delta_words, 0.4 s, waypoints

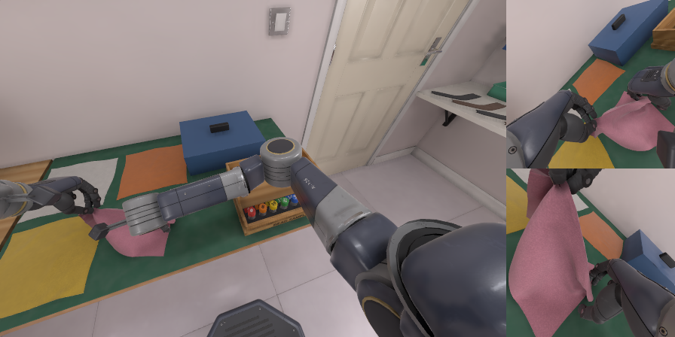R -273 527 277, 0 100 0, -44 0 90, 46, tips 15 16 124, 24 77 125, 6 77 126, -10 40 66, -21 39 60. L -406 399 238, 1 100 0, 9 0 -100, 0, tips 17 -47 121, 24 -62 124, 6 -58 124, -10 -43 56, -22 -42 51. Base. Camera 557, 0 72 69, 100 0 0

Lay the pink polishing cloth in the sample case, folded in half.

R left 4 down 1 away 1 close 13t500506500i500492500m500492500r500500500l500500500 L right 0 open 1t500499499i500500500m500501499r500500500l500500500 B500500500
